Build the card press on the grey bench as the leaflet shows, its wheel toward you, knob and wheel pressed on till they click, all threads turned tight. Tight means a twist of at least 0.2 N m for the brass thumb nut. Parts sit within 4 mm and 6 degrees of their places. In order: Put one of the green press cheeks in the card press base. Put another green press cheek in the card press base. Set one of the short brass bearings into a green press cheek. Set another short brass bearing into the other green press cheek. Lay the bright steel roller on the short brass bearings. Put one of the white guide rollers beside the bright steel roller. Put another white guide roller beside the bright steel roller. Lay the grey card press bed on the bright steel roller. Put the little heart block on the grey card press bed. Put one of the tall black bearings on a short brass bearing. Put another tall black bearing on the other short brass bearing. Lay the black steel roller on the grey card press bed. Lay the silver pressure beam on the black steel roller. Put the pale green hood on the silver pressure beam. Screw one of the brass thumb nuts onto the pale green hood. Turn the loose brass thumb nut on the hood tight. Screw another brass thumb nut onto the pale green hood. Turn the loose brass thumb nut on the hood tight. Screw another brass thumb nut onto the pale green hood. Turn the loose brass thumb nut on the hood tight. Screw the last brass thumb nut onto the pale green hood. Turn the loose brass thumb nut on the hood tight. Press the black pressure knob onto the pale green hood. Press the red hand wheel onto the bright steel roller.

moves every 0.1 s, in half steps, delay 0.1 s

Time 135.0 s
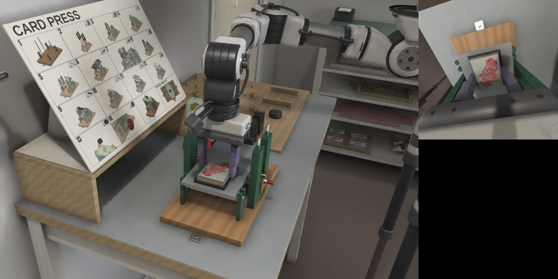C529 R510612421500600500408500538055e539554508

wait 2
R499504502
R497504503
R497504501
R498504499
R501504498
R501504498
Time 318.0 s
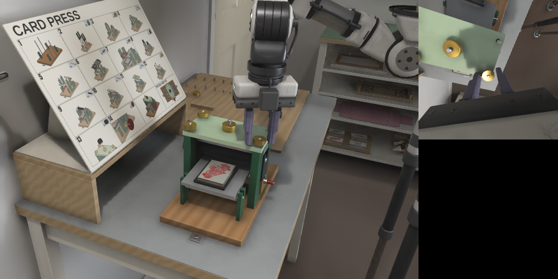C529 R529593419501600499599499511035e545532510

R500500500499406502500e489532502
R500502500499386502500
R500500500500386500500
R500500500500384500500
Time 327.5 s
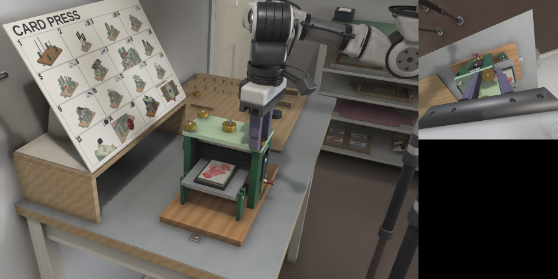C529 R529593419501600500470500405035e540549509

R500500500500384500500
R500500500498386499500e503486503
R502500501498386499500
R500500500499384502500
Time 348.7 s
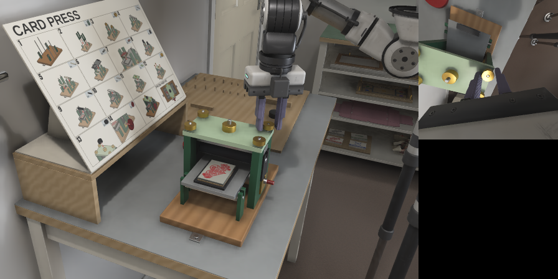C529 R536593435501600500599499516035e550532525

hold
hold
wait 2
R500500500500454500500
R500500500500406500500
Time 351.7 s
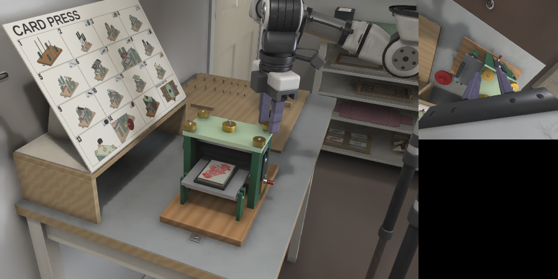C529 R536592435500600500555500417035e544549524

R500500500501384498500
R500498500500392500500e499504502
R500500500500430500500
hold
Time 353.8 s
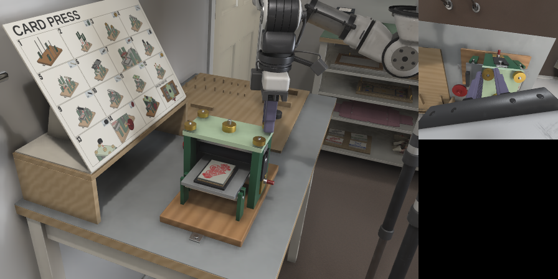C529 R536593435501600500475500403025e548537525

R503500499500618500500e503494499
R503500499500618500500e501496498
R503500497500616500500e498504499
R503500497500616500500
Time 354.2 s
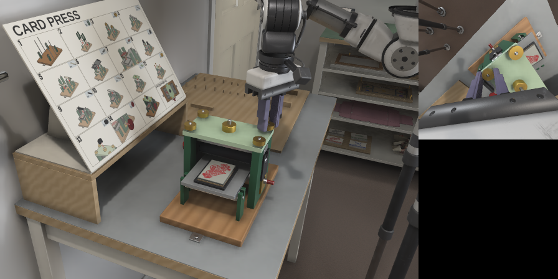C529 R536593435501600500411501454025e548536526

R501500496500618500500e497506497
R501500496500618500500e497504497
R501500496500616500500e496506499
R501500496500616500500e498504499
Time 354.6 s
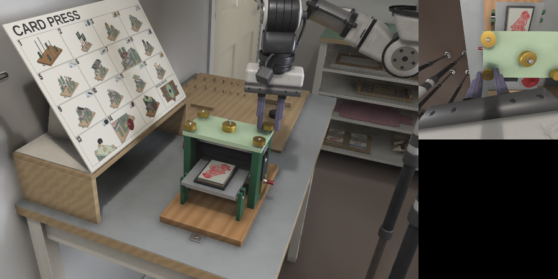C529 R536593435501600500406501535025e548536525

R501500496500616500500
R501500498499618502500e501498498
R501500498501618503500e501498498
R501500498500616500500e499504497
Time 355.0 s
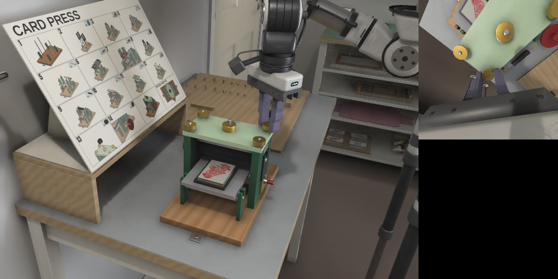C529 R536593435501600500464500593025e548536525

R501500498500616500500e499500497
R501500498502618501500e501494498
R501500498500616500500e498504499
R501500498500616500500
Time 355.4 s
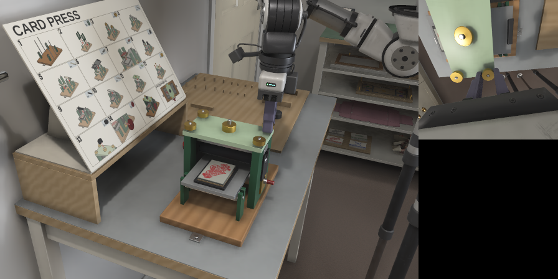C529 R536593435501600500545500589025e548536525

R501500498502616501500e501496498
R501500498502616501500e499502497
R500500500500608500510
R500500500500570500500
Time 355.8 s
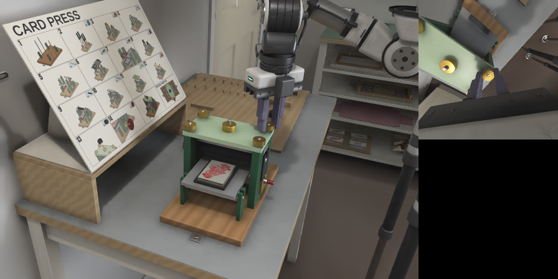C529 R536593435500600500596500528025e549534525

R500500500500530500500
hold
hold
hold
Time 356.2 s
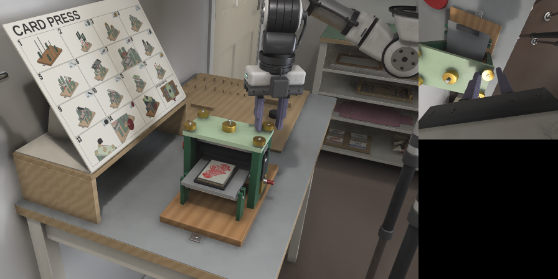C529 R536593435500600500599499515035e549533525

hold
hold
R500500500500454500500
R500500500500408500500e485538501
R500500500501386498500
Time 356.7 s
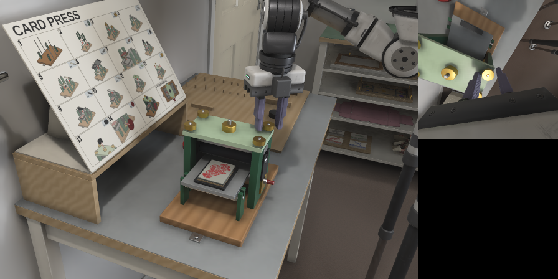C529 R536593435500600500589500545035e548536525

R500502500501384498500
R500500500500384500500
R500500500498384499500
R500500500498384499500
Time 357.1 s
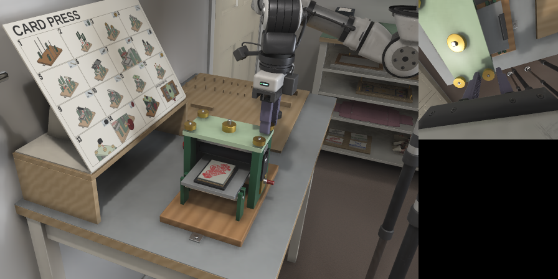C529 R536593435501600500526500597035e546543525

R500502500500384500500
R501500498500384500500e491534497
R500500500500384500500e498506499
R500500500500386500500
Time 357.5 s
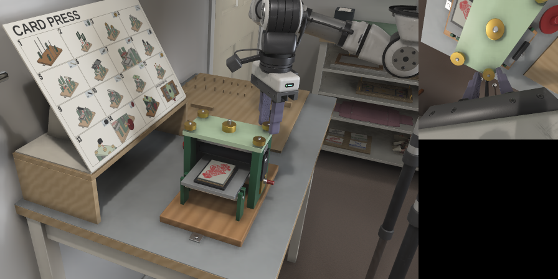C529 R536593435501600500445500584035e544548524

R500498500500386500500
R500500500498384499500e502494501
R499500502498384499500
R501500503500384500500
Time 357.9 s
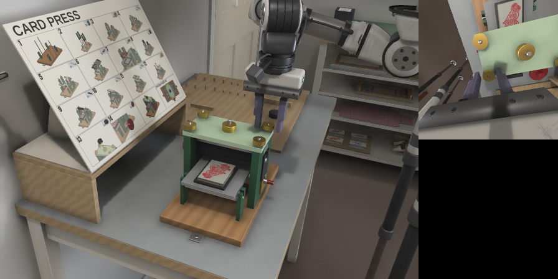C529 R536593435501600500401501516035e544548525

R501502498500384500500e501496498
R499500497500384500500e503488499
R500498500500384500500
R500500500501384498500e498506499
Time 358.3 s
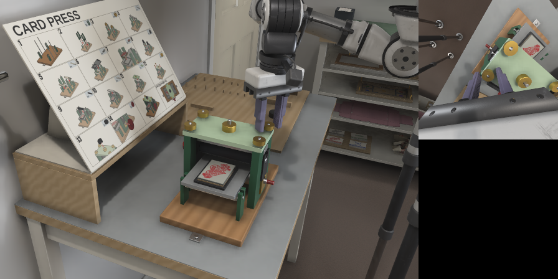C529 R536593435500600500422500437035e544548524

R500502500501384498500e502492501
R500500500500384500500
R500500500498384499500e501498503
R500500500498386499500e502494501
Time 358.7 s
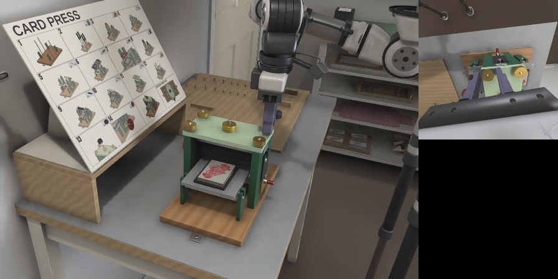C529 R536593435501600500495500400035e544548525

R499500502500386500500
R500500500500384500500e500500500
R500500500500384500500e503490499
R500498500500384500500
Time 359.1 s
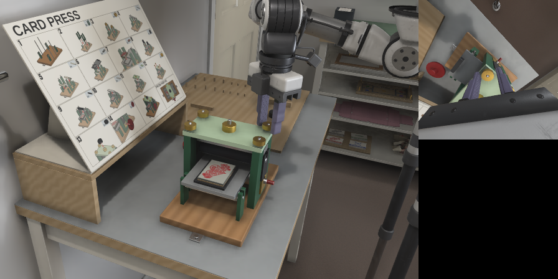C529 R536593435501600500570500429035e545547525

R500500500500392500500
R500500500500430500500
hold
R500500500500496500500
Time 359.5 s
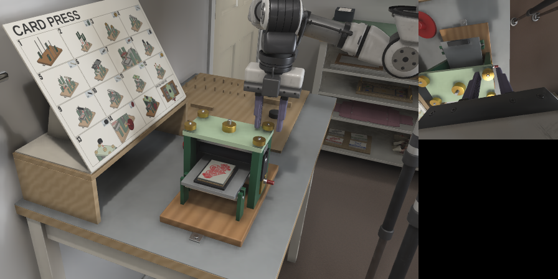C529 R536593435501600500596500473035e544550524

R500502500500500500477
hold
R500500500
hold
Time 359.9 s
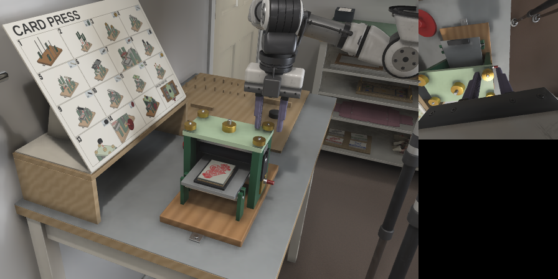C529 R536593435500600500596500473025e544550524

hold
hold
R501500498500508500500
R501500498500546500500
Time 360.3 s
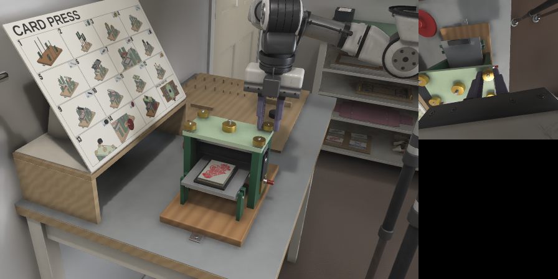C529 R536593435500600500596500471023e544550524

R501500498500588500500
R501500498500612500500
R501500498500616500500
R503500499500616500500
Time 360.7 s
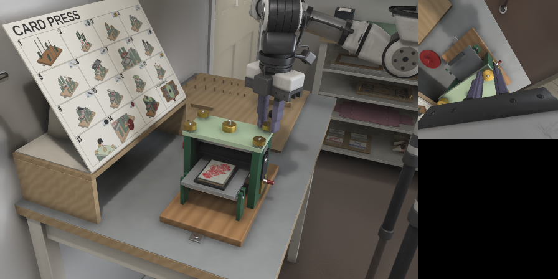C529 R536593435501600500554500416023e545545525

R503500499500618500500
R503500499500616500500
R503500499500616500500
R501500498502616501500
